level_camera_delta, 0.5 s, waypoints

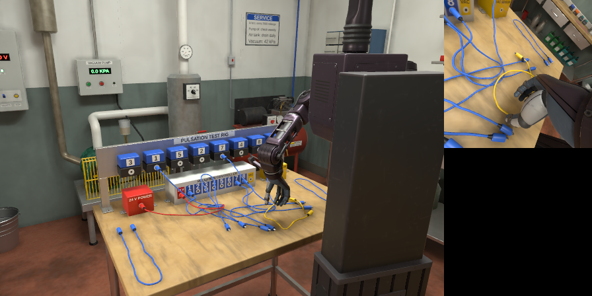R 181 512 1052, -24 96 -11, 77 26 59, 37, tips 13 15 105, 18 64 106, 4 64 105, -11 64 102, -23 66 92. Base. Camera 1414, 0 28 96, 100 0 0

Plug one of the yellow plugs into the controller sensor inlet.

R511440539495515508499t500500500i500500500m500500500r500499500l500500500 B500500500
